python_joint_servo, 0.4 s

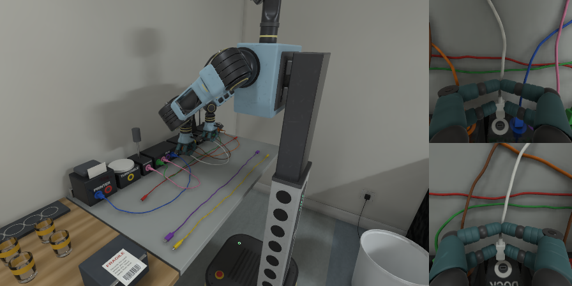R joints 70 46 -111 90 76 -57 -38, 431 -236 28, -5 0 -100, 3 100 0, 0, tips 19 -5 109, 19 7 109, -19 12 107, -19 -13 107. L joints 51 6 -83 67 55 -81 -28, 429 -1 31, -6 6 -100, 1 100 6, 0, tips 19 6 109, 19 -7 109, -19 -13 108, -19 12 108. Torso joints 800. Base. Camera -232 823 566, 47 -79 -40, -85 -52 2
right.servo_j([1.226, 0.797, -1.934, 1.569, 1.327, -1.003, -0.662])
right.gripper.move(0.000)
right.move_thumb(0.019, -0.005, 0.109)
right.move_index(0.019, 0.007, 0.109)
right.move_middle(-0.019, 0.012, 0.107)
right.move_ring(-0.019, -0.013, 0.107)
left.servo_j([0.890, 0.108, -1.456, 1.167, 0.957, -1.419, -0.488])
left.gripper.move(0.000)
left.move_thumb(0.019, 0.006, 0.109)
left.move_index(0.019, -0.007, 0.109)
left.move_middle(-0.019, -0.013, 0.108)
left.move_ring(-0.019, 0.012, 0.108)
torso.move(0.800)
base.move(0.000, 0.000, 0.000)

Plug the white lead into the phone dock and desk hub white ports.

right.servo_j([1.212, 0.764, -1.926, 1.499, 1.343, -0.991, -0.730])
right.move_thumb(0.019, 0.001, 0.104)
right.move_index(0.019, -0.003, 0.102)
right.move_middle(-0.019, 0.005, 0.103)
right.move_ring(-0.019, -0.005, 0.103)
left.servo_j([0.894, 0.069, -1.460, 1.079, 0.952, -1.375, -0.557])
left.move_thumb(0.019, -0.001, 0.105)
left.move_index(0.019, 0.003, 0.102)
left.move_middle(-0.019, -0.005, 0.103)
left.move_ring(-0.019, 0.005, 0.103)
